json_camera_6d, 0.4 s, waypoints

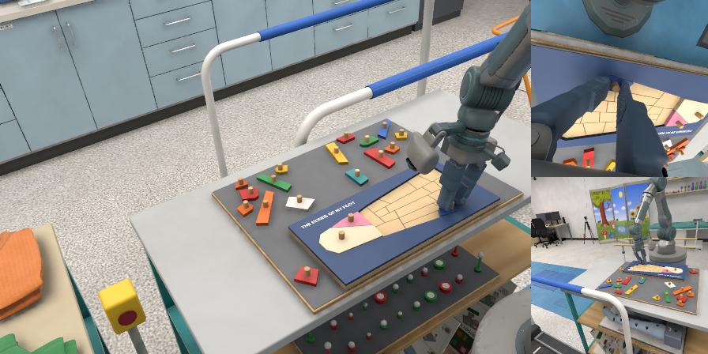R 377 52 998, -11 86 50, -90 13 -42, 17. Base. Camera 1508, -11 -81 -58
{"arm": {"position": [0.377, 0.052, 0.998], "rotation": [0.423, 0.494, -0.760, -0.900, 0.131, -0.415], "gripper": 0.017}, "base": [0.000, 0.000, 0.000]}

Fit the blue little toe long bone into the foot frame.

{"arm": {"position": [0.371, 0.023, 0.992], "rotation": [0.419, 0.496, -0.760, -0.902, 0.126, -0.414], "gripper": 0.017}, "base": [0.000, 0.000, 0.000]}
